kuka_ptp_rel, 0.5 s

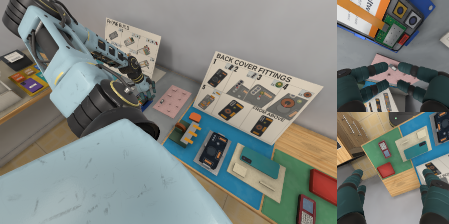R joints 106 31 -91 74 -79 101 134, 545 -163 332, 0 0 -100, 0 100 0, 112, tips 19 -66 131, 19 66 131, -19 66 131, -19 -66 131. L joints 33 113 -85 104 -39 27 8, 282 535 54, 33 -19 -92, 57 82 4, 14, tips 19 15 109, 19 -15 109, -19 -14 109, -19 15 109. Torso joints 736. Base. Head 58 55. Camera 91 63 624, 30 48 -82, 85 -53 0

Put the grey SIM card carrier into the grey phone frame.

R: PTP_REL {A1 0.00, A2 -0.09, A3 -0.01, A4 -0.09, A5 -0.01, A6 0.01, A7 0.00}
L: PTP_REL {A1 -16.90, A2 -1.04, A3 10.26, A4 12.28, A5 12.59, A6 -35.10, A7 18.88}
L: GRIP(13.9)
